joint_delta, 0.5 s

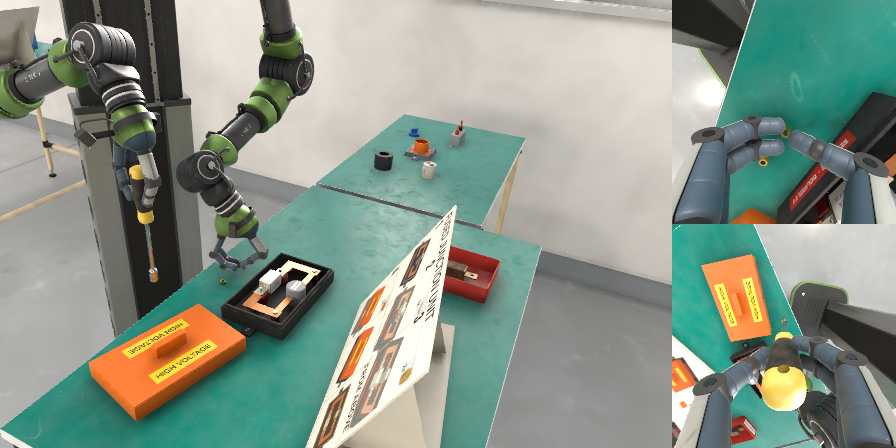R joints -43 -25 141 -18 -80 -155, 296 -64 266, 0 0 -100, -96 -27 0, 22, tips 0 -21 145, 12 16 146, -12 20 145. L joints -57 -26 98 -36 -91 -60, 216 128 12, 0 0 -100, 54 84 0, 2, tips 0 12 128, 12 -8 131, -12 -6 130. Torso joints 838. Base. Camera 1154 -188 685, -75 44 -49, 48 87 6

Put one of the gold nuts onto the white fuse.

R500500500500500500485t500528487i500478490m500478491 L548492594484459412498t500498499i500504498m500500500 B500500500
